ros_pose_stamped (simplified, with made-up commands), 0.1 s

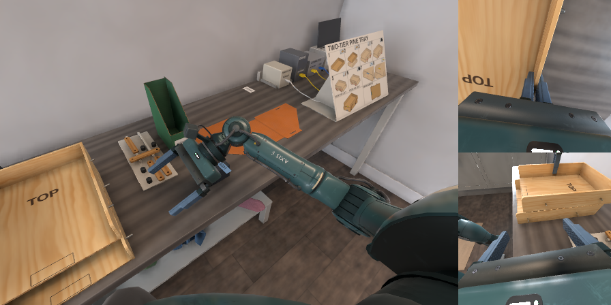R 444 -20 115, -7 89 -46, 96 18 21, 110. L 512 371 85, 0 0 -100, -24 97 0, 6. Base. Head -23 42. Camera 106 -33 498, 68 -30 -67, -40 -92 0
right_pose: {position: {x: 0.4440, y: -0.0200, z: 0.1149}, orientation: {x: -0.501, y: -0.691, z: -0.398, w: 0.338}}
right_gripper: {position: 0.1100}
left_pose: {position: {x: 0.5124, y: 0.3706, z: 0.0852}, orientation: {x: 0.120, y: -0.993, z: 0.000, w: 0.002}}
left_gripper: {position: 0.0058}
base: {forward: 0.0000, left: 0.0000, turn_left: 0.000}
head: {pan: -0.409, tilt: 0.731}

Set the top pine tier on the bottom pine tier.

right_pose: {position: {x: 0.4439, y: -0.0201, z: 0.1150}, orientation: {x: -0.500, y: -0.691, z: -0.398, w: 0.338}}
left_pose: {position: {x: 0.5122, y: 0.3707, z: 0.0833}, orientation: {x: 0.120, y: -0.993, z: 0.004, w: 0.001}}
left_gripper: {position: 0.0000}
base: {forward: 0.0000, left: -0.0002, turn_left: 0.000}
